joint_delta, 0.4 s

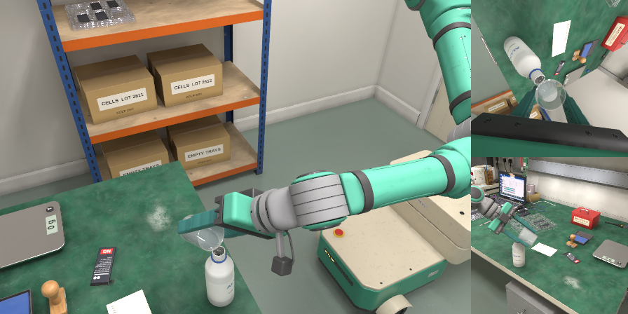R joints -69 65 76 77 78 64 -70, 760 214 920, 49 -60 -63, 77 -4 64, 58. Camera 895 686 1489, -32 -71 -63, -91 41 0

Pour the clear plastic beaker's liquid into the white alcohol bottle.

R500496497497495500505497
